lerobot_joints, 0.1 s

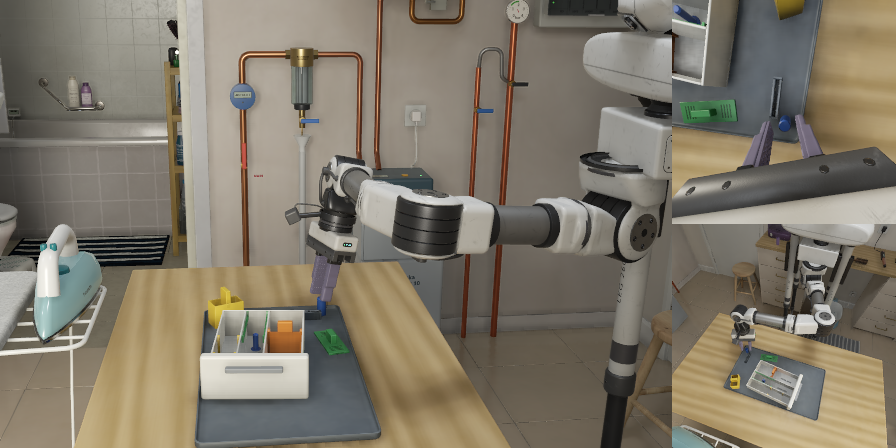R joints -24 97 90 109 96 91 74, 693 -226 51, 21 7 -97, 35 -94 0, 32. Torso joints 575. Camera 850 1208 604, -12 -95 -28, -99 12 1
{"j1.pos": -23.9, "j2.pos": 96.8, "j3.pos": 89.8, "j4.pos": 109.2, "j5.pos": 96.1, "j6.pos": 91.2, "j7.pos": 74.5, "grip.pos": 29, "t1.pos": 574.8}

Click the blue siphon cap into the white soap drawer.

{"j1.pos": -24.0, "j2.pos": 95.8, "j3.pos": 91.3, "j4.pos": 109.3, "j5.pos": 97.5, "j6.pos": 90.1, "j7.pos": 74.3, "grip.pos": 29, "t1.pos": 574.9}
